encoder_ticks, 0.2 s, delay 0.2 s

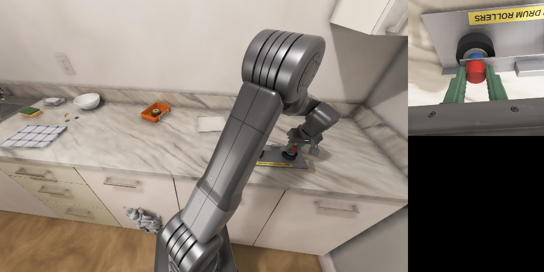R joints 55 37 78 18 51 -53, 382 -476 81, 35 -8 -93, 21 98 -1, 27. Torso joints 466. Base. Camera -88 -10 601, 75 -10 -66, -13 -99 0
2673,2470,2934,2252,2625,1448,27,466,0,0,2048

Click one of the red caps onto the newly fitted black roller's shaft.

2671,2488,2941,2250,2609,1448,0,465,0,0,2048
